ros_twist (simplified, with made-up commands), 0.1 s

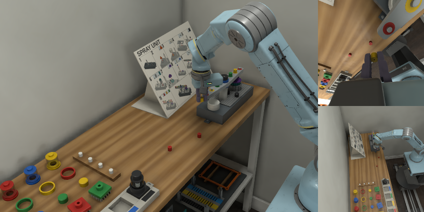R 550 -108 148, 1 0 -100, -65 -76 -1, 14. Base. Camera -19 835 807, 53 -66 -53, -79 -61 -4

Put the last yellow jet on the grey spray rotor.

twist: {linear: {x: 0.020, y: -0.213, z: 0.083}, angular: {x: 0.00, y: 0.00, z: 0.00}}
gripper: {position: 0.000}
cmd_vel: {linear: {x: 0.000, y: 0.000}, angular: {z: 0.00}}
